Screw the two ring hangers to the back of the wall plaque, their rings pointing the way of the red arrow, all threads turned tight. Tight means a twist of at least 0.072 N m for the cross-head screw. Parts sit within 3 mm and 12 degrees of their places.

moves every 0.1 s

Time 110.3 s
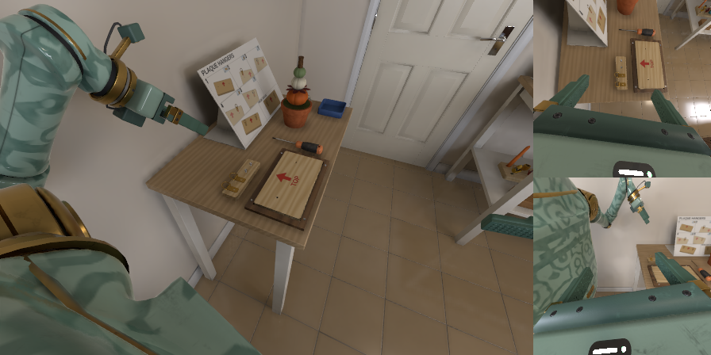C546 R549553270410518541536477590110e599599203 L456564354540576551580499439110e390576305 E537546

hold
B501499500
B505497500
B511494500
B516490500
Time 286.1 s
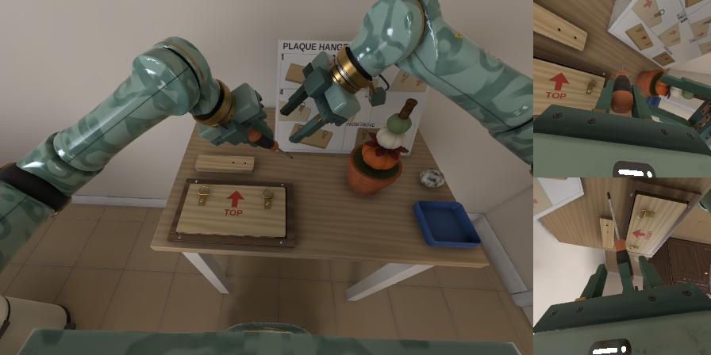C553 R509576339441580507524526406056e599555297 L497584337551580532583445506028e409573298 E501554

R496505500
R492511501
R487518502
R484523503
R484523502
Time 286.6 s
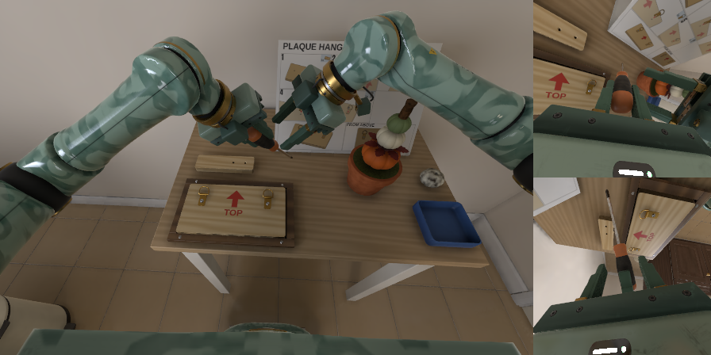C553 R504583340441580507524526406056e595558298 L497584337551580532583445506028e409573299 E501554

R486519501
R490514500
R493508500
R496504500
hold
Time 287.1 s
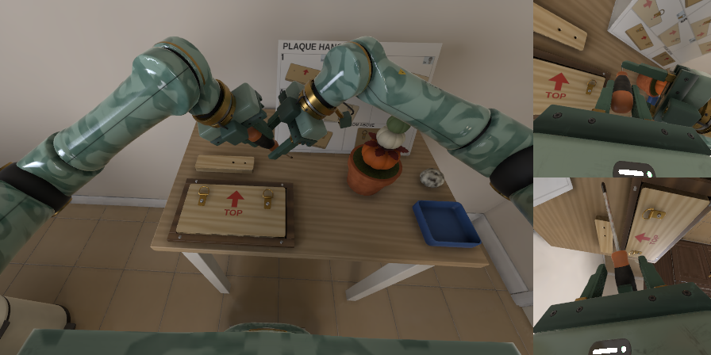C553 R499590341441580507524526406056e591562299 L497584337551580532583445506028e409573298 E501554

hold
R501499499501500500460
R501499499500500500460
R500500499500500500460
R499500500500500500471
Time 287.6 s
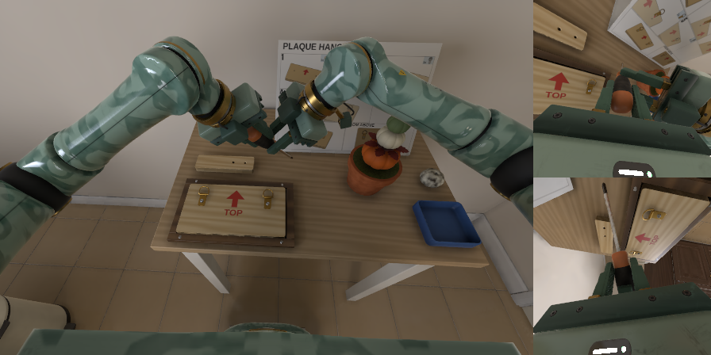C553 R499590341441580507524526407029e591562299 L497584337551580532583445506028e409573298 E501554

hold
R500499499
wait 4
L500500499500499500527
hold
hold
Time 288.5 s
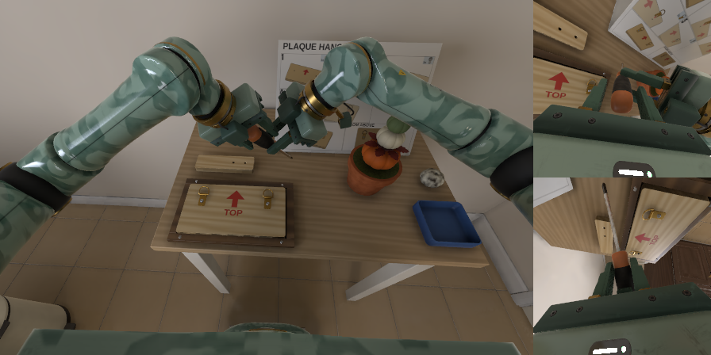C553 R499590341441580507524526406029e591562299 L497584337551580532583445506055e409573299 E501554

L500499500
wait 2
L499497498
L496494496
L491486494
L485477491
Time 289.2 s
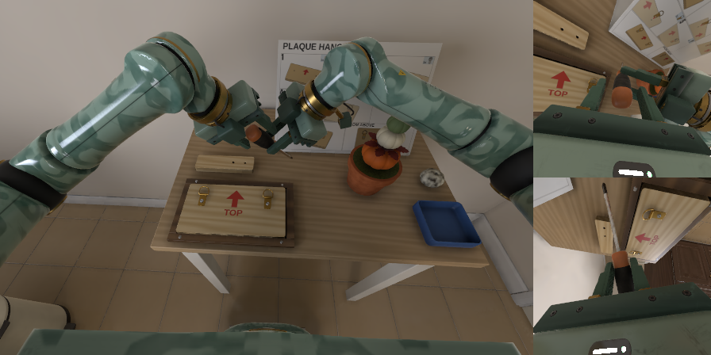C553 R499590341441580507524526406029e591562299 L496581336550580532583445506055e407571299 E501554

R501500499501499499500 L477474489500501503500e482480500
R503502498502497497500 L467481490500502508500
R506504495504493494500 L461491494500503512500
R510507492506489491500 L461503499500503515500
R514509490508485488500 L462510503500503517500
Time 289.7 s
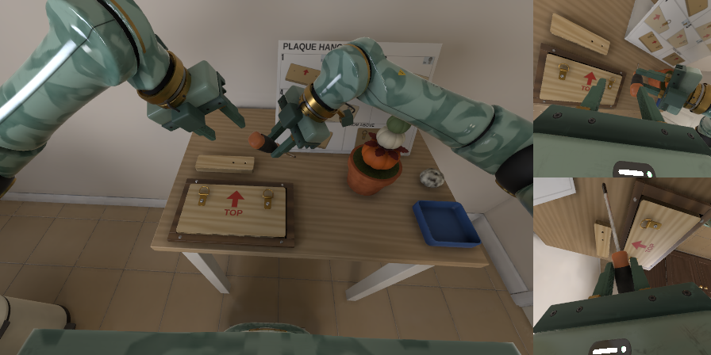C553 R502592339447584506535529411029e592560300 L479574333539587532591458503055e396560297 E501554

R517511489509483486500 L463513504500503518500
R519511488510482485500 L463514504501504518500
R519511488510481484500 L463514504501504517500
R518511489510481484500 L465512503500503516500
R518511489510481484500 L470510503500502514500e493497496
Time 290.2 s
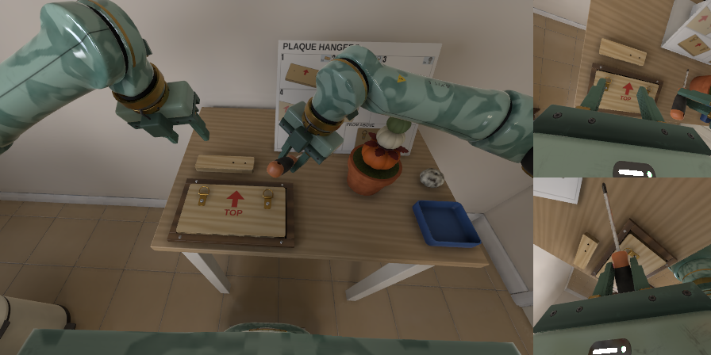C553 R511598333469595509570529435029e595551300 L459582335513594531599488496055e389555293 E501554

R518511489509481485500 L478507502500502511500
R519511490510481485500 L486505501500501507500
R518510490510482485500 L492501501501500504500
R518511489510482484500
R516514490509482485500 L500500499500500500500
